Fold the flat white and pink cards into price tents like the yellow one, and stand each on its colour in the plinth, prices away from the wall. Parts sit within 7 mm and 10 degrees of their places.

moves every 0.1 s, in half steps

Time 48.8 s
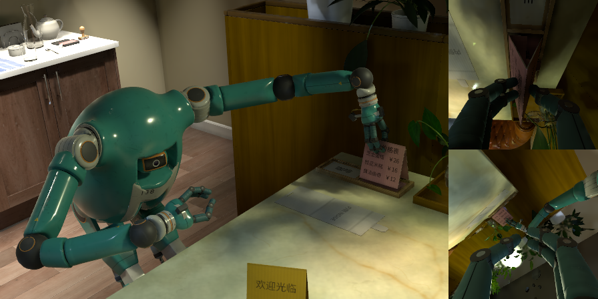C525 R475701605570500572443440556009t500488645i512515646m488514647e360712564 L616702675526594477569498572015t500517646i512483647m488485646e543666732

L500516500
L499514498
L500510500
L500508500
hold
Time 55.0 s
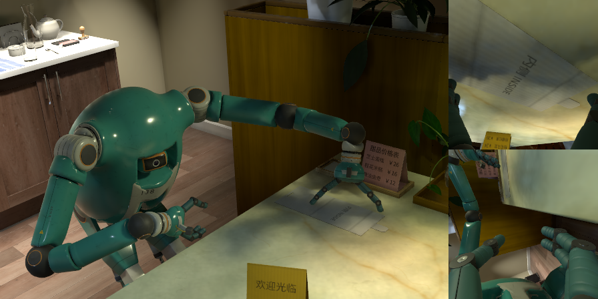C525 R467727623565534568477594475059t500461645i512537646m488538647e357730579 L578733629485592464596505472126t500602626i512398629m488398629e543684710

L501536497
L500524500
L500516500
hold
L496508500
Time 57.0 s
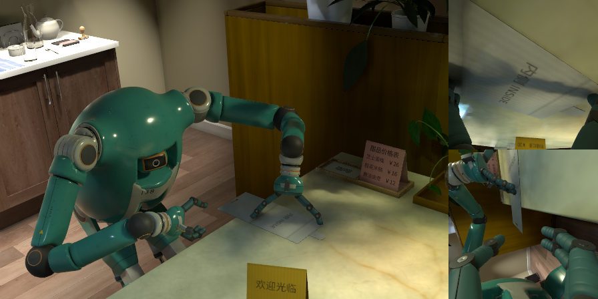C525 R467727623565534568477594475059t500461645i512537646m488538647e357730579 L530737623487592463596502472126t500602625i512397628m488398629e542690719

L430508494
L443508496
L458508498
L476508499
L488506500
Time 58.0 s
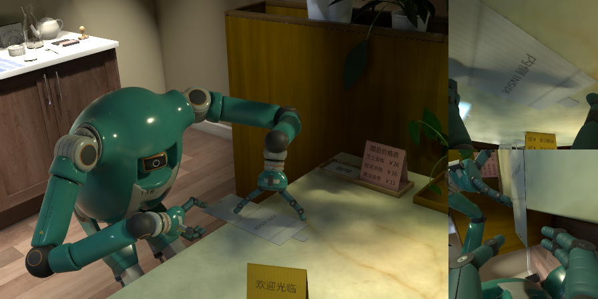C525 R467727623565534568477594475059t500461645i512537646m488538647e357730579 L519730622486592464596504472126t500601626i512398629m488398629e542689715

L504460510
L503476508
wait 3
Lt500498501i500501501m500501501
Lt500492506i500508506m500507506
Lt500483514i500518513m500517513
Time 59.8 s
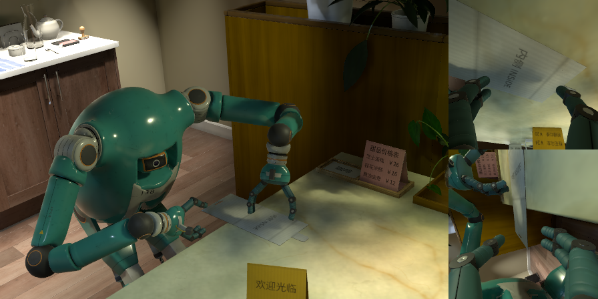C525 R467727623565534568477594475059t500461645i512537646m488538647e357730579 L521726622484593466591501459107t500563646i512439647m488439647e543686714

R498500501 L515502483501542490500t500493500i500512500m500512500
L517502482502542492500t500494500i500512500m500512500
L515502483501542490500t500494500i500512500m500512499
R501500502500502500500 L514502481501542490500t500493500i500512495m500512494
L514502481501542490500t500492499i500512490m500512489
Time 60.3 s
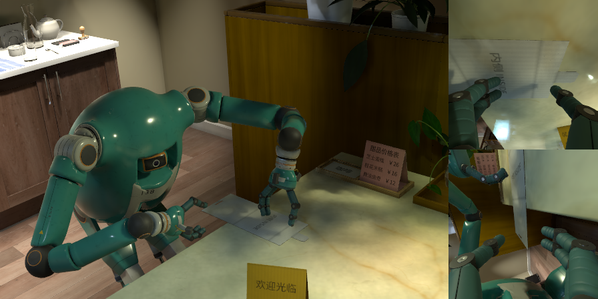C525 R467727623566534567476594475059t500461645i512537646m488538647e357730579 L525727617480595475567495426077t500553646i512458644m488459643e542685705

L515502483501540490500t500491500i500513485m500513486
L515502483502540489500t500491496i500510488m500510489
R498500501 L514502481502542489500t500491492i500503493m500504494
L515502483501542490500t500491489i500502498m500502498
L515502483500542488500t500488488
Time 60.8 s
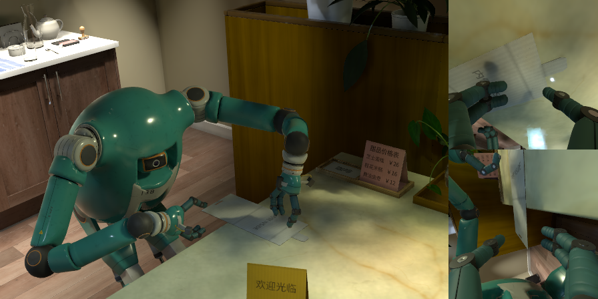C525 R467727623566534567476594475059t500461645i512537646m488538647e357730579 L529727612481597485533491406051t500538637i512469631m488470631e541684696

L514502481500542488500t500492498i500503499m500503499
L514500481501542490500t500502503i500501500m500501500
R501502502 L515500483501542490500t500501499
R499500503 L515502483501542490500t500498494
L514502484501542490500t500497495
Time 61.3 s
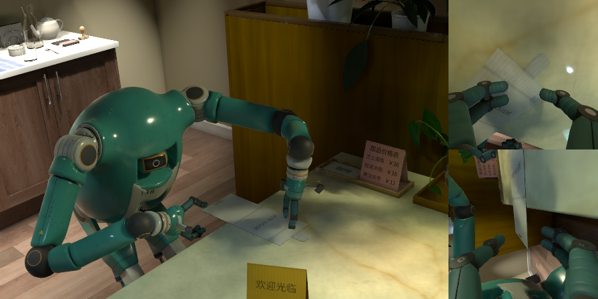C525 R466727624566534567476594475059t500461645i512537646m488538647e357730580 L534728608485599492492491401044t500532631i512470630m488471630e538681687

L513502483501542490500t500498499i500502500m500502500
L513502483501542490500t500499499i500500501m500499500
R500502500 L514504484502542489500i500502499m500501499
L513502487501540487500i500499500m500499500
L509502487501542490500
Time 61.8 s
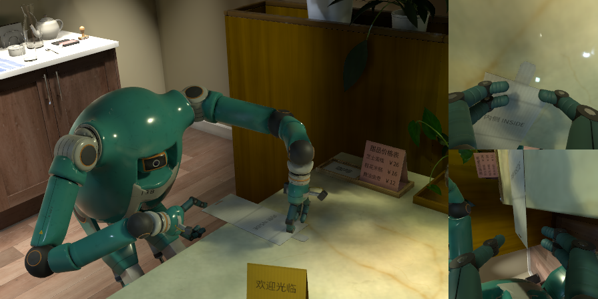C525 R466727624566534567476594475059t500461645i512537646m488538647e357730580 L537728604494600498453496412042t500531630i512471630m488472630e535678679

R499500503 L509502487501542490500
L508504490501542490500
R500500500500502500500 L511508488500534493500
R500500500 L514520484500518496500
L510522486501508497500
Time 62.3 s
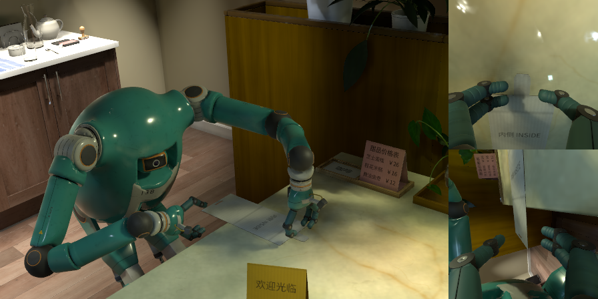C525 R466727624566534567476594476059t500461645i512537646m488538647e356730580 L540732600500600500430500429043t500531630i512471631m488471630e532677674

L506512494
hold
hold
hold
L500508504
L500518507500498500500
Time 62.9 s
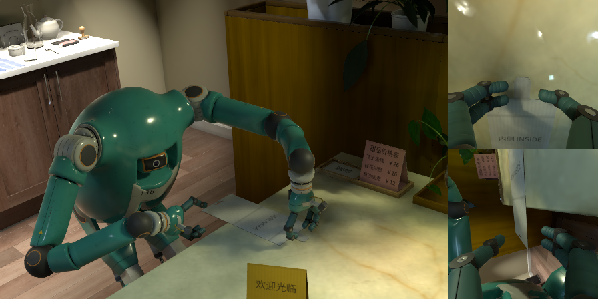C525 R466727624566534567476594476059t500461645i512537646m488538647e356730580 L541733600500600500430500429043t500531630i512471631m488471630e532678674

L500522504
L501520502
L500516500
L500510500
L500508500
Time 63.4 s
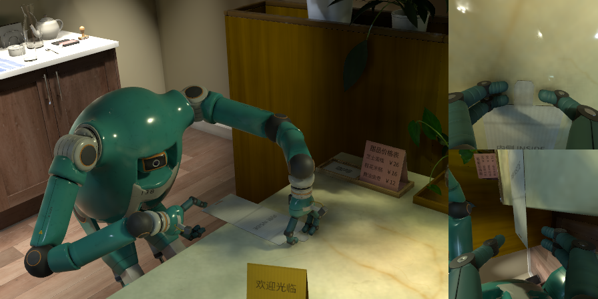C525 R466727624566534567476594476059t500461645i512537646m488538647e356730580 L541737601500600500430500428043t500531629i512471630m488471630e532680674

hold
Lm500499501
hold
Lt500495500i500504501m500503501
Lm500504501
Lt500495500i500505500m500505500
Lt500497500i500505500m500505500
Lt500498500i500505500m500505500
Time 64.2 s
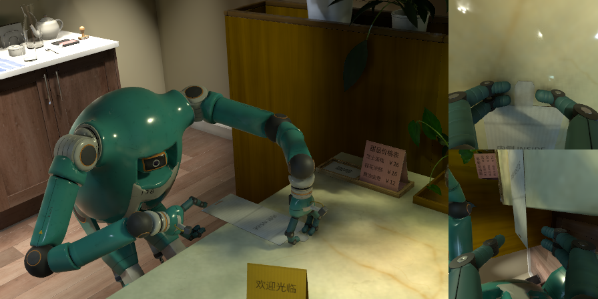C525 R466727624566534567476594476059t500461645i512537646m488538647e356730580 L541737601500600500430501428034t500526629i512475630m488475630e532680674

Lt500498501i500504501m500504501
Lt500498501i500504501m500504501
Lt500497501i500504501m500504501
Lt500496500i500505500m500505500
Lt500496500i500505500m500505500
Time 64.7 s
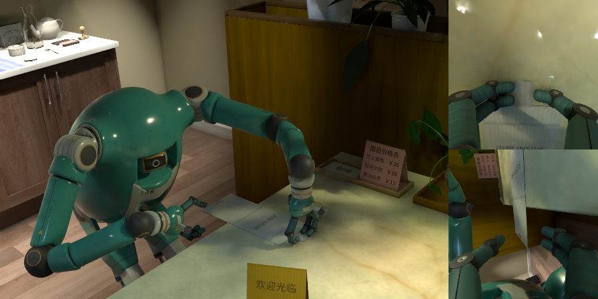C525 R466727624566534567476594476059t500461645i512537646m488538647e356730580 L541737600500600500430500428025t500523630i512481630m488481630e532680674

Lt500496500i500505500m500505500
L498506501500500500500t500500499i500501500m500501500
L498508501t500498499i500502499m500502499
Lt500496497i500503498m500503498
Lt500495498
L498506501t500494498i500505499m500505499
L498504501500500500500
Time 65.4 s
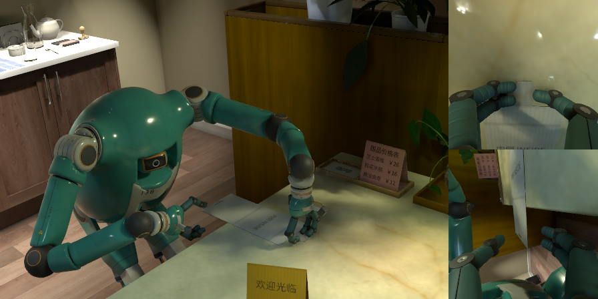C525 R466727624566534567476594476059t500461645i512537646m488538647e356730580 L541737601500600500430500428023t500522629i512482630m488482630e532680675

L498502501495500496500
L498500501488500489500
L499498503482500483500
L499494503479500478500
L498494504478500476500
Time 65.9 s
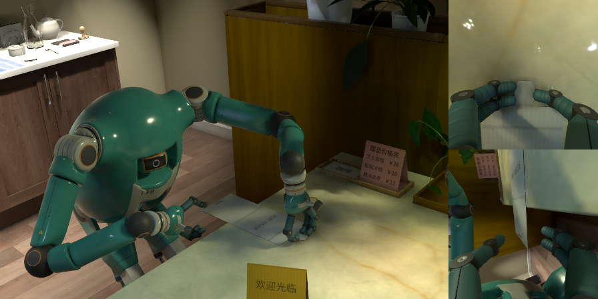C525 R466727624566534567476594476059t500461645i512537646m488538647e356730580 L541736601513598488430500428023t500523630i512482631m488482631e536681682

L497494502476500477500
L497494502476500477500
L497494502478500476500
L498496504478500476500
L498496504476500477500
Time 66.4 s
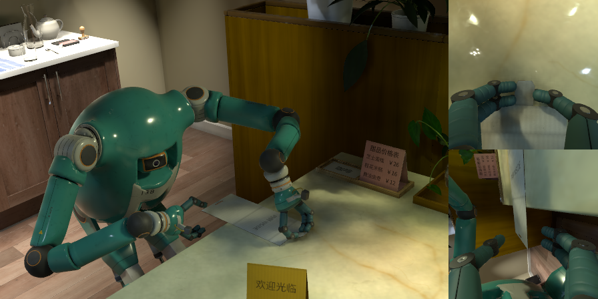C525 R466727624566534567476594476059t500461645i512537646m488538647e356730580 L541734601534588467430501428023t500523630i512482631m488482631e540682692

L498496504476500477500
L498496504479500478500
L497498502480500480500
L497498502482500483500
L497498502487500487500
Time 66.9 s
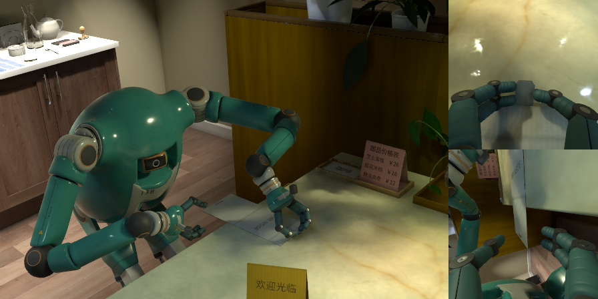C525 R466727624566534567476594476059t500461645i512537646m488538647e356730580 L540732601550571451430500428023t500523630i512483631m488482631e541686698

L498500501492500491500
L500500500495500496500
L500500500
hold
hold
Li500505497
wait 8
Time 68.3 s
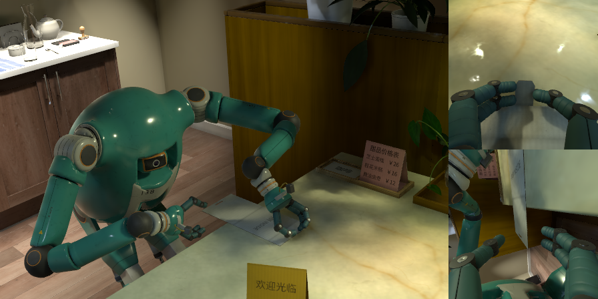C525 R466727624566534567476594476059t500461645i512537646m488538647e356730580 L540732601553567448430500429023t500523630i512483631m488483631e541687699

Lt500497498i500503498m500502499
Lt500499500i500501500m500501500
Lt500502500i500498500m500498500
Lt500503500i500497500m500497500
Lt500505500i500494500m500494500
Lt500508500i500489500m500489500
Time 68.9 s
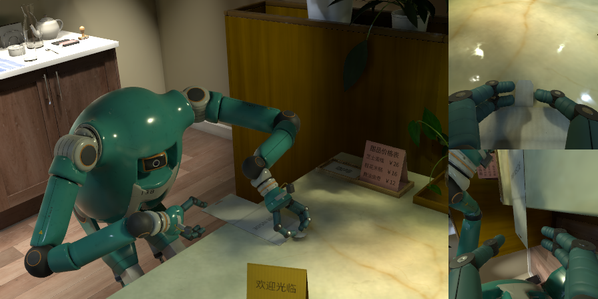C525 R466727624566534567476594476059t500461645i512537646m488538647e356730580 L540732601553567448430500428030t500526630i512479631m488479631e541687699

Lt500506500
Lt500503500
Li500497499
Lt500500499
L498496501
L498490504
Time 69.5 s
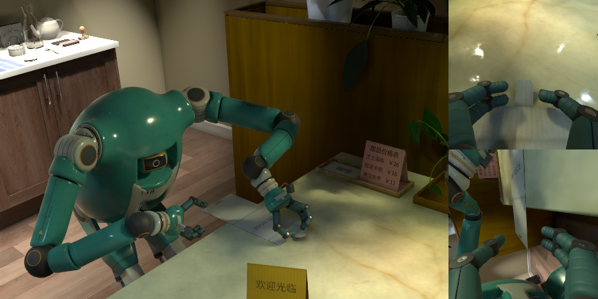C525 R466727624566534567476594476059t500461645i512537646m488538647e356730580 L540732601553567448430500428043t500531629i512470630m488470631e541687699

L502476506
L510460508499496503500
L517460508496486517500
L516478506493470533500
L514490503490460544500
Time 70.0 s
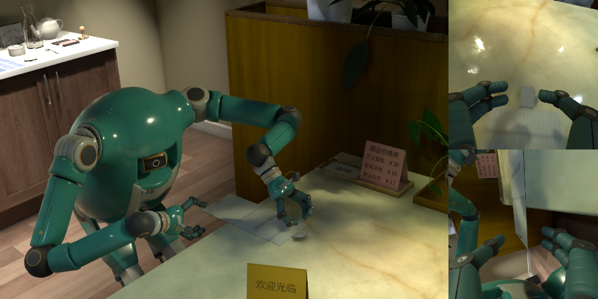C525 R466727624566534567476594476059t500461645i512537646m488538647e356730580 L542724604550572452440489421043t500531629i512470630m488470631e542684700

L514494503491458549500
L515494505489460550500
L518494505488458548500e502500506
L520494506489458547500
L519494504489458547500
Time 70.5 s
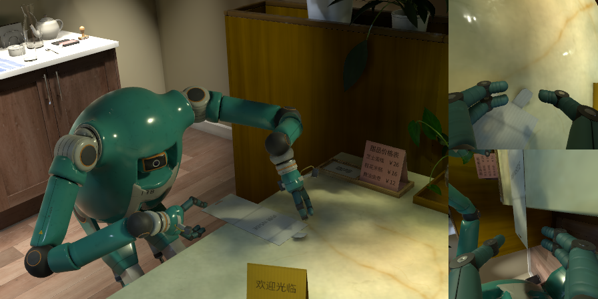C525 R466727624566534567476594476059t500461645i512537646m488538647e356730580 L546723605530586460487462409043t500531629i512470630m488470631e542684701

L520494506489458550500
L521496508489458550500
L523496509489460547500
L521496508489460547500
L520496506488458548500
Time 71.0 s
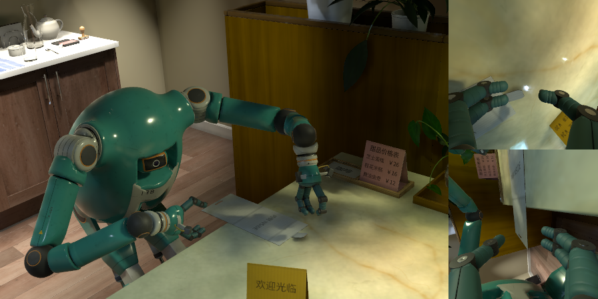C525 R466727624566534567476594476059t500461645i512537646m488538647e356730580 L552722607505590457541459419043t500531629i512470630m488470631e542687704

L519498507488458548500
L519498507491458549500
L519500507491458549500
L516500506489458547500
L514502508489458547500
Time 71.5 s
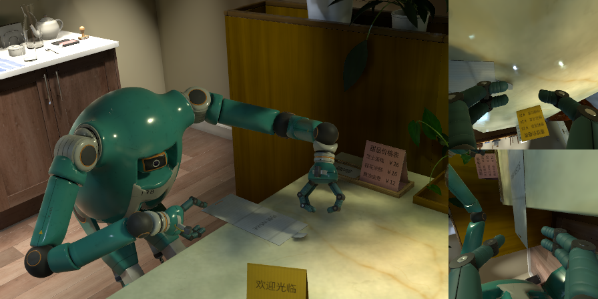C525 R466727624566534567476594476059t500461645i512537646m488538647e356730580 L556721609484582445583481448043t500531629i512470630m488470631e541692708

L516506506491466541500
L520516509492476529500
L518522505495486515500
L509524504
L501518502
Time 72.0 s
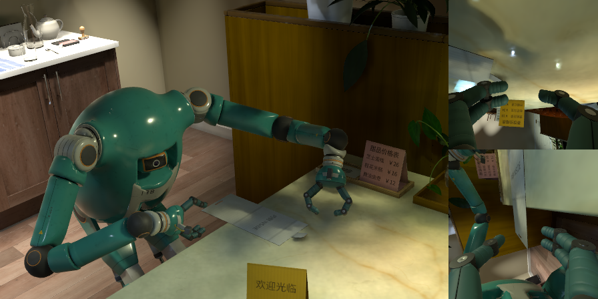C525 R466727624566534567476594476059t500461645i512537646m488538647e356730580 L560725610478574437594500467043t500531629i512470630m488470631e540697712

hold
L500502500500500500500
hold
hold
Lt500501502i500498502m500498501
Lt500509510i500489510m500489510
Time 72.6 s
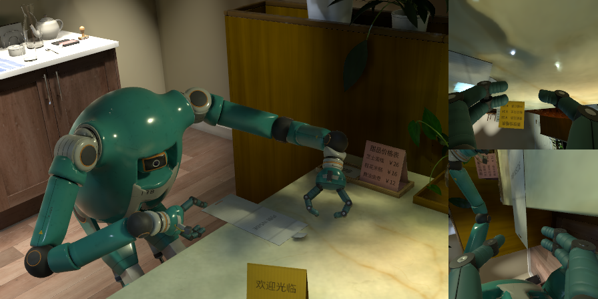C525 R466727624566534567476594476059t500461645i512537646m488538647e356730580 L560726610478574437594500467044t500531629i512470631m488470631e540698712

Lt500527517i500473516m500473516
Lt500534515i500467514m500467514
Lt500530507i500472507m500472507
Lt500520500m500485501
Li500490499m500490499
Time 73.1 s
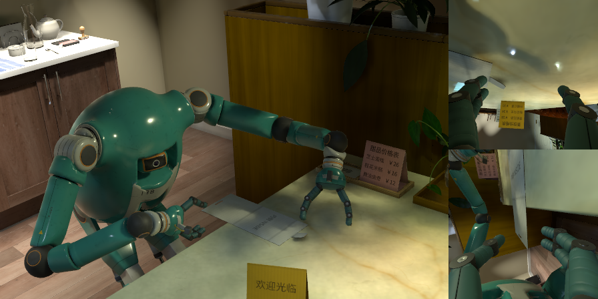C525 R466727624566534567476594476059t500461645i512537646m488538647e356730580 L560726610478574437594500467121t500570647i512431648m488432648e540698712

hold
Lt500502499
R508506509t500505500i500495500m500495500 L497504499
R523516528 L497510499
R533522541500498500500t500505500i500495500m500495500 L497518499
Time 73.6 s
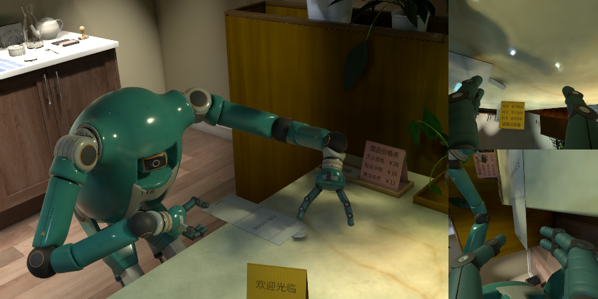C525 R469729627566534567476594476053t500464645i512535646m488535647e359732581 L559727610478574437594500467126t500575645i512426647m488426647e540698712

R537524543t500505500i500495500m500495500 L498522501
R536524541t500505500i500495500m500495500 L500522500
R534520538t500505500i500495500m500495500e537524524 L500520500
R528516530t500505500i500495500m500495500e533520522 L500516500
R524512523t500505500i500495500m500495500 L500514500
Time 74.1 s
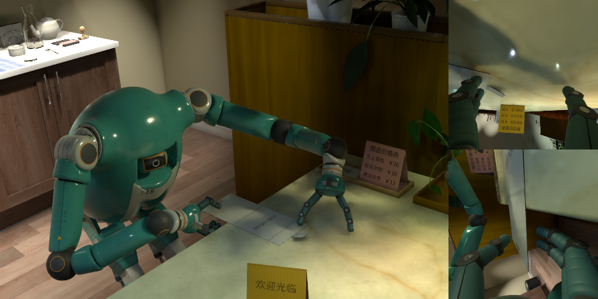C525 R478734637566534567477594475039t500471645i512528647m488528647e369738586 L559732610478574436594500467126t500575645i512425646m488426647e539700713

R517510515t500505500i500495500m500495500 L498516501
Rt500505500i500495500m500495500 Li500502501
R500496500506500501500t500505500i500495500m500495500
R499486498513500501500t500504500i500495500m500495500
R501476497520502502500t500504500i500495500m500495500 Li500502501
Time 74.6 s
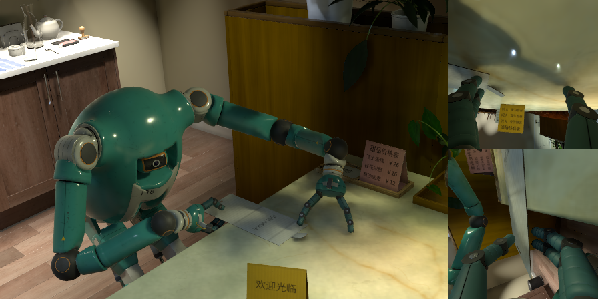C525 R480734639565531569476595480025t500479645i512521646m488521647e371740587 L560732610476574437594502467126t500575645i512425646m488426647e539700712

R504468495527502505500t500504500i500495500m500495500
R506460494535502506500t500504500i500495500m500495500 Li500503501
R506452494541504505500t500504500i500495500m500494500
R509450492543508508500t500504500i500495500m500494500
R512446490544508513500t500504500i500495500m500494500
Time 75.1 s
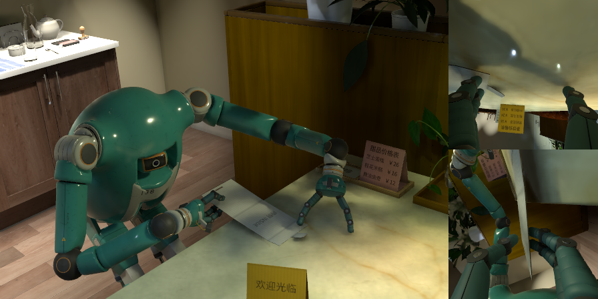C525 R481722638567511573470595513012t500484645i512514647m488514647e372742591 L559732610476574437594502467126t500575645i512425646m488426647e539700712

R516442485542508518500t500504500i500495500m500494499
R522436479542506525500t500504500i500495500m500494499
R528434473541504531500t500504500i500495500m500494499
R532434468540502534500t500504500i500495500m500495500
R534440467540502536500t500504500i500496500 Li500503502
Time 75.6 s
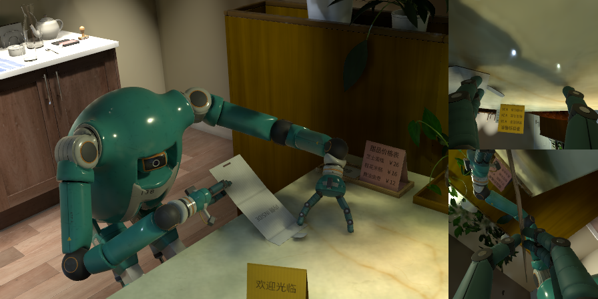C525 R488705632569501572450572548000t500490645i512507647m488507647e381739585 L559732610476574437594502467126t500575645i512425646m488426647e539700712

R537446465540502536500t500501499i500499499m500498499
R539452461538502538500t500505497i500497498m500495497 Li500504502
R541458460538502538500t500509496i500494497m500492496
R542464457537502536500t500510495i500494497m500491496
R543470456537502536500i500494497 Li500504501
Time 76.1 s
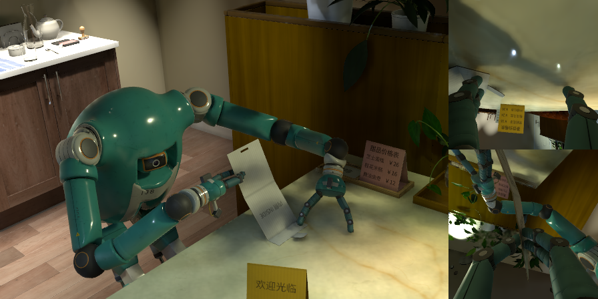C525 R498692622570500572432530567000t500491645i512505646m488507647e393730576 L559732610476574437594502467126t500575645i512426647m488426647e539700712

R544474453538500538500m500491496
R544480453539500539500t500509496
R544486453538502538500e536474489
R543492456538502538500
R542498457537502536500
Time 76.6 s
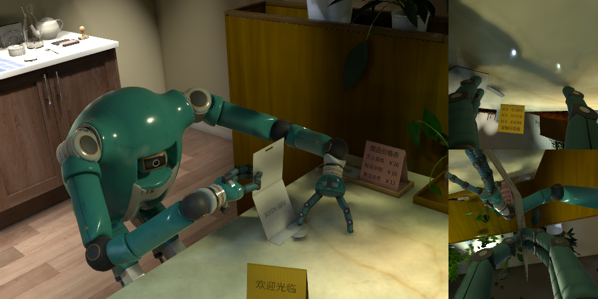C525 R510686610570500572430479568000t500491645i512505646m488507647e403721572 L559732610476574437594502467126t500575645i512425646m488426647e539700712

R540504458537500536500 Li500506502
R538508459539502535500
R536512460539502535500
R532518461540502536500 Li500507503
R531522464540504536500
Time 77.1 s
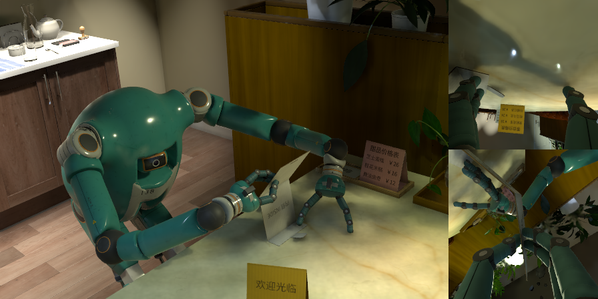C525 R521688600570498571446434552000t500492645i512505646m488506647e411716570 L559732610476574437594502467126t500575645i512424645m488426647e539700712

R529524467539506535500 Li500508503
R527526468539506535500
R525530472539506535500 Li500509504
R522530474539506535500 Li500509504
R518532477539506535500 Li500510504
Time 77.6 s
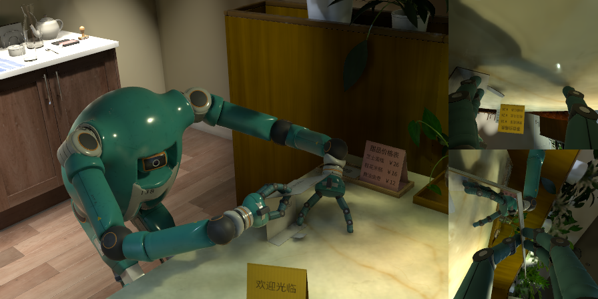C525 R529694592574498567475406524000t500491645i512505646m488506646e415713571 L559732610476574437594502467126t500575645i512424646m488426647e539700712

R516534480537506536500e504502502
R513536483538508538500
R509536485538508538500 Li500510503
R507536489536508539500
R504536491536506539500 Li500510503
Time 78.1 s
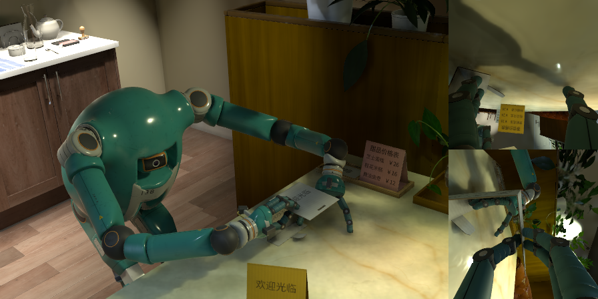C525 R533703588578502562511401490000t500491645i512505646m488506646e415712570 L559732610476574437594502467126t500575645i512425646m488426647e539700712

R500534496536506539500
R499534498536506539500 Li500510504
R496532500534506538500
R494532502534506538500i500495499m500491496 Li500511504
R492528505532506536500
